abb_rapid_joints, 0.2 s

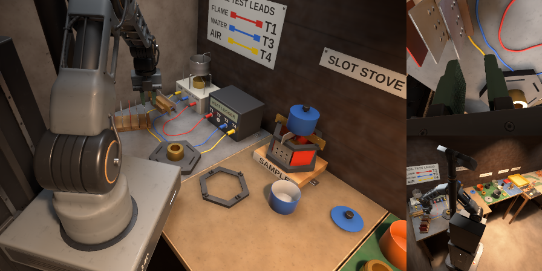R joints -101 36 97 -1 48 -15, -31 472 986, 1 -1 -100, 89 45 0, 25. Torso joints 580. Base. Camera 341 -294 1485, -17 77 -62, 97 25 4
MoveAbsJ [-101.0,35.7,97.1,-0.6,48.0,-15.4], vmax, fine, tool0;
g_MoveTo 24.7;
Set_torso [580.0];
Set_base [0.0,0.0,0.0];

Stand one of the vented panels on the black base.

MoveAbsJ [-102.8,37.6,95.1,0.4,47.8,-15.4], vmax, fine, tool0;
g_MoveTo 17.7;
